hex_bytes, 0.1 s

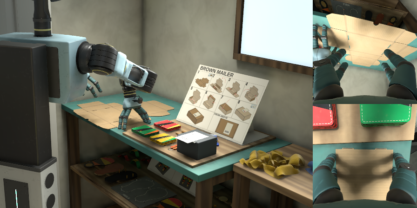R -91 699 2011, 17 96 -23, -79 0 -61, 112, tips 19 -71 128, 19 71 128, -19 74 127, -19 -77 126. L -310 562 2100, 43 85 30, -71 12 70, 84, tips 19 50 131, 19 -50 131, -19 -50 131, -19 50 131. Base. Camera 1561, 0 28 96, 100 -2 0

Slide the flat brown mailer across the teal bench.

7F189380181580081F0008008008008008008008007EF80D80080F80180B7F07F98337D588B3EC800800800800800800800800800800800800800800800
